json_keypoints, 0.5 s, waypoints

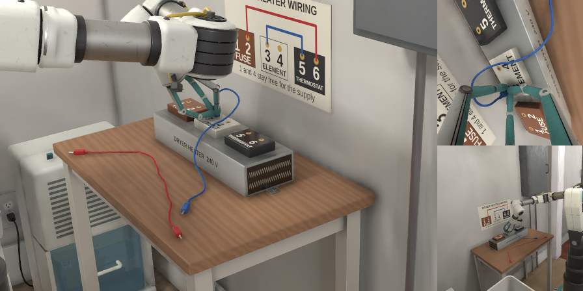R 631 65 109, 59 0 -80, -42 85 -31, 3, tips 0 -13 197, 0 0 195, -9 5 198. Camera -251 -1286 719, 51 77 -40, 82 -57 -6
{"arm": {"points": [559.9, 64.7, 205.8, 635.9, 55.0, 112.8, 626.5, 74.3, 105.8], "thumb": [0.0, -12.6, 197.5], "index": [0.0, -0.2, 195.1], "middle": [-9.1, 4.8, 197.9]}}

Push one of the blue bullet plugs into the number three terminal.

{"arm": {"points": [562.9, 64.6, 208.4, 641.3, 49.1, 117.0, 626.3, 79.6, 106.0], "thumb": [0.0, 5.0, 191.6], "index": [-16.6, -9.8, 187.2], "middle": [14.3, -8.7, 186.9]}}
